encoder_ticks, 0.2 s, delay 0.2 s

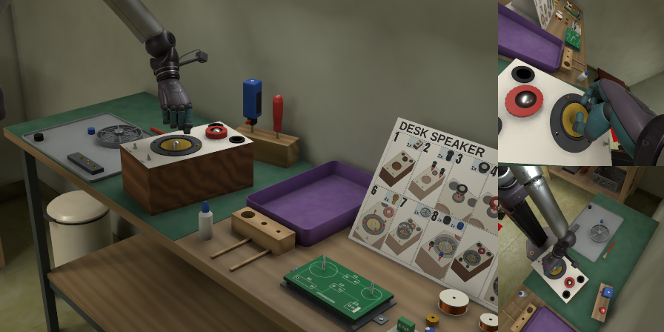R joints 8 56 -6 86 137 -54 -50, 526 -228 164, -2 -4 -100, -35 -94 5, 8, tips 17 30 106, 18 63 107, 6 43 73, -10 40 65, -21 39 59. Torso joints 886. Base. Camera -424 -1494 821, 62 66 -43, 73 -68 1
2137,2691,1974,3027,3602,1436,1481,8,17,30,106,18,63,107,6,43,73,-10,40,65,-21,39,59,886,0,0,2048

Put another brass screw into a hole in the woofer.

1973,2630,1954,3236,3478,1567,1601,8,17,31,106,18,63,107,6,43,74,-10,40,66,-21,39,59,886,0,0,2048
